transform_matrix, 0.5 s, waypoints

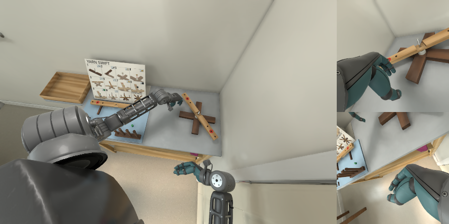R 252 79 172, -87 36 -33, 46 37 -80, 10, tips 15 34 125, 21 59 125, 4 59 125, -12 60 122. L 463 434 99, 1 -2 -100, -98 -19 -1, 49, tips 15 -14 124, 23 -79 126, 7 -78 125, -10 -40 66. Base. Head 61 62. Camera 192 56 878, 23 41 -88, 87 -49 0
right matrix: 0.164 0.462 -0.872 0.252 0.855 0.374 0.359 0.079 0.492 -0.804 -0.333 0.172; gripper: 0.010; thumb: 0.015 0.034 0.125; index: 0.021 0.059 0.125; middle: 0.004 0.059 0.125; ring: -0.012 0.060 0.122
left matrix: 0.187 -0.982 0.011 0.463 -0.982 -0.187 -0.019 0.434 0.021 -0.007 -1.000 0.099; gripper: 0.049; thumb: 0.015 -0.014 0.124; index: 0.023 -0.079 0.126; middle: 0.007 -0.078 0.125; ring: -0.010 -0.040 0.066
base: 0.000 0.000 0.000
head: 1.057 1.081

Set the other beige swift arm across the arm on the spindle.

right matrix: 0.164 0.462 -0.872 0.252 0.855 0.374 0.359 0.079 0.492 -0.804 -0.334 0.172; thumb: 0.015 0.034 0.124; index: 0.021 0.060 0.125; ring: -0.013 0.060 0.122
left matrix: 0.466 -0.885 0.007 0.306 -0.885 -0.466 -0.011 0.547 0.013 -0.001 -1.000 0.105; ring: -0.010 -0.041 0.066
head: 1.056 1.081
